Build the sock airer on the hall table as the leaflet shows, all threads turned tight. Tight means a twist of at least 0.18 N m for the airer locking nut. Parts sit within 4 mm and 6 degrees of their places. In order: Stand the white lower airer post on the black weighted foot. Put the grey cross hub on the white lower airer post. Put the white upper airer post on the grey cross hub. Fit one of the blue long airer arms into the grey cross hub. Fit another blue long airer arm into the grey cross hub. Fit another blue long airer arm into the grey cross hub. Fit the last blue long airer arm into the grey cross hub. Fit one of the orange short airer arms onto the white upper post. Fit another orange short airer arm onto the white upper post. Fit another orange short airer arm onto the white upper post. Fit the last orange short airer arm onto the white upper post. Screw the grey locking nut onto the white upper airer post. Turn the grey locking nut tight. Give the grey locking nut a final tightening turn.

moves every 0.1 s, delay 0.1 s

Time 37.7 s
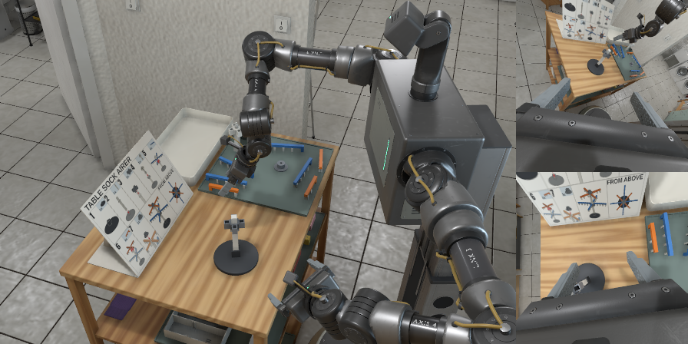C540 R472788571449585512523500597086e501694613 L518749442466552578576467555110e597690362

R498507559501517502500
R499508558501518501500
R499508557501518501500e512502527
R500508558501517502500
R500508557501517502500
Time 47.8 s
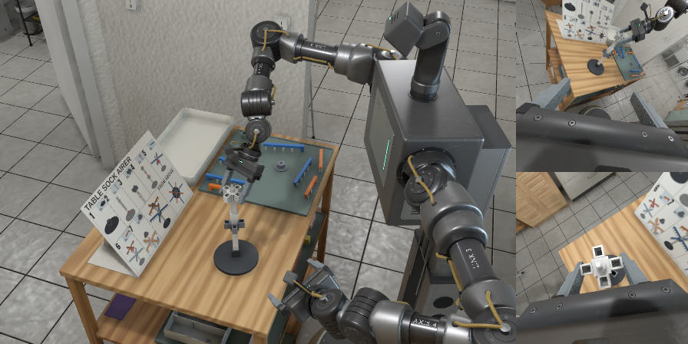C540 R478776538462581455424500565064e507694628 L518749442466552578576467555110e597690362

R501509500
R500504500
hold
hold
hold
R500501500500500500522
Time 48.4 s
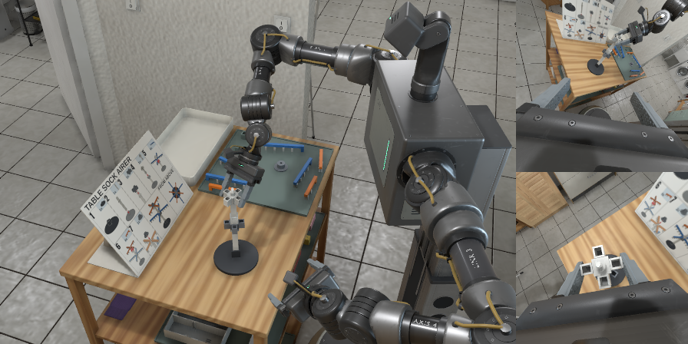C540 R478779538462581455424500565064e507697628 L518749442466552578576467555110e597690362

hold
hold
hold
hold
hold
R502494502e500492501
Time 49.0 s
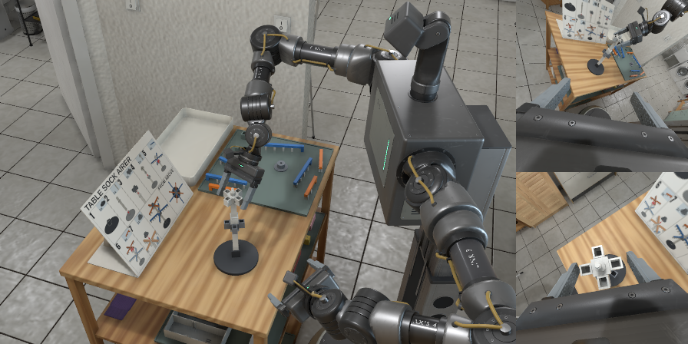C540 R478779538462581455424500565086e507697628 L518749442466552578576467555110e597690362

R504487504
R507477509500501500500
R512472515500503500500
R520475528500507500500
R525486539500512500500
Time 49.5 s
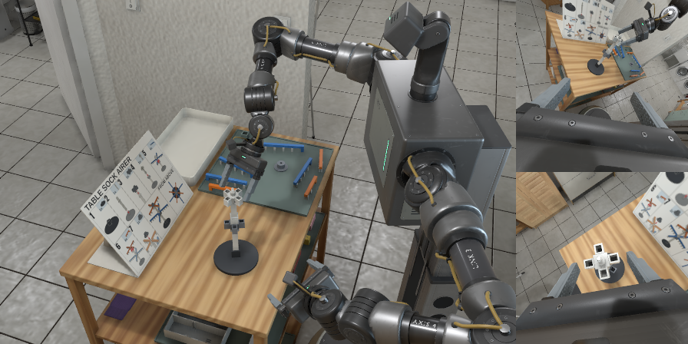C540 R481771542461580455425500566086e509690631 L518750442466552578576466555110e597690362

R517502548500516499500e518495528
R503516551501518499500
R490527550501519499500
R483532548501519500500
R480533545500518500500
